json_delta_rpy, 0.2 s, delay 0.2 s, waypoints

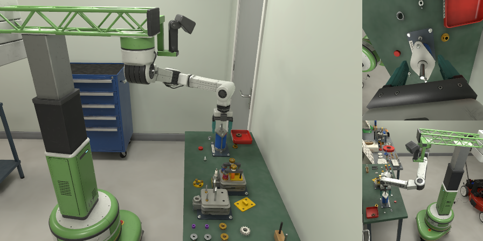R 702 213 123, 0 0 -100, 99 14 -1, 76. Base. Camera 694 -1088 807, -15 89 -44, 99 17 0

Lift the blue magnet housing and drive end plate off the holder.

{"arm": {"position": {"x": 0.4, "y": -0.7, "z": -17.9}, "rotation": {"roll": 0.1, "pitch": -0.3, "yaw": 0.0}, "grip": 0.68}, "base": {"forward": 0.3, "left": 0.2, "turn_left": 0.0}}
